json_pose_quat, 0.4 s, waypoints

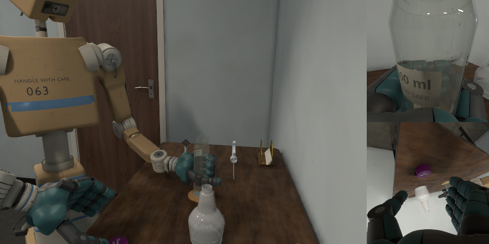R 563 7 117, 1 79 -62, -91 26 32, 109, tips 0 -69 180, 43 66 184, 14 66 184, -14 66 184, -43 66 184. L 519 471 103, 88 47 -2, 47 -88 0, 0, tips 0 54 181, 43 31 139, 14 31 139, -14 31 139, -43 31 139. Camera 1205 -149 547, -81 54 -25, 56 83 -1
{"right": {"position": [0.563, 0.007, 0.117], "rotation": [0.243, -0.486, 0.756, 0.366], "gripper": 0.109, "thumb": [0.000, -0.069, 0.180], "index": [0.043, 0.066, 0.184], "middle": [0.014, 0.066, 0.184], "ring": [-0.014, 0.066, 0.184], "little": [-0.043, 0.066, 0.184]}, "left": {"position": [0.519, 0.471, 0.103], "rotation": [0.169, -0.692, -0.172, -0.681], "gripper": 0.000, "thumb": [0.000, 0.054, 0.181], "index": [0.043, 0.031, 0.139], "middle": [0.014, 0.031, 0.139], "ring": [-0.014, 0.031, 0.139], "little": [-0.043, 0.031, 0.139]}}

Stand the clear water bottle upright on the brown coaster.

{"right": {"position": [0.563, 0.008, 0.117], "gripper": 0.110, "middle": [0.014, 0.065, 0.183], "ring": [-0.014, 0.065, 0.183]}, "left": {"position": [0.518, 0.472, 0.100], "rotation": [0.173, -0.686, -0.173, -0.686], "gripper": 0.028, "thumb": [0.000, 0.066, 0.181], "index": [0.043, -0.004, 0.167], "middle": [0.014, -0.004, 0.167], "ring": [-0.014, -0.004, 0.167], "little": [-0.043, -0.004, 0.167]}}
